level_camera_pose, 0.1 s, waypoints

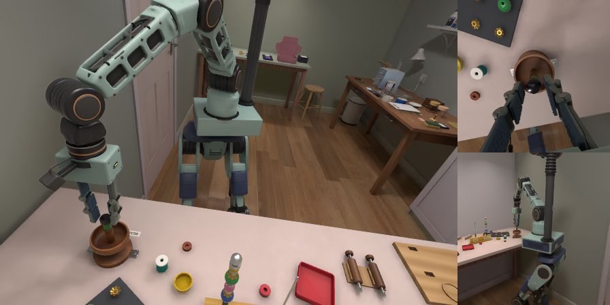R -236 459 374, 0 100 -1, -100 0 5, 36. Base. Camera 1389, 7 55 83, 99 -13 0
R441615344500600499400500505036 B500500500

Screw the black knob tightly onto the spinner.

R441615344500600500400500495040
